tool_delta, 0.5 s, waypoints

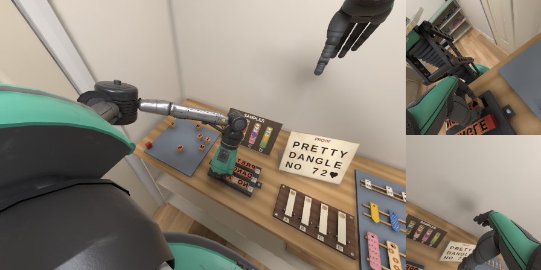R 281 162 375, 0 100 0, 60 0 80, 96, tips 15 -12 123, 21 106 124, 4 106 125, -13 107 122, -28 104 102. L 47 538 297, 10 99 14, 49 -17 86, 10, tips 15 -28 124, 15 -62 125, 7 -45 63, -10 -43 56, -22 -41 51. Base. Head 37 46. Camera 1387, -2 74 67, 100 3 0

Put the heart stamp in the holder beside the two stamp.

R500500500 L496499509510500500490t501486496i502514496m500500500r500500500l500500500 B500500500
